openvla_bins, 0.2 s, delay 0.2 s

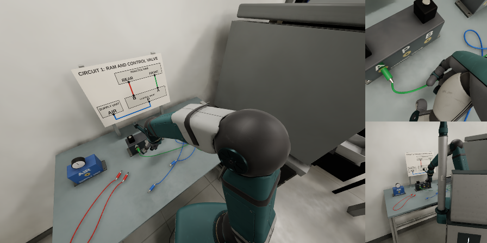R -185 161 647, -53 78 32, 41 -9 91, 16, tips 17 25 107, 17 69 108, 6 43 74. Base. Camera 658, 0 -72 -69

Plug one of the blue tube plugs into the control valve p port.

147 129 127 145 102 94 44 128 128 128 128 128 128 128 128 128 128 128 128
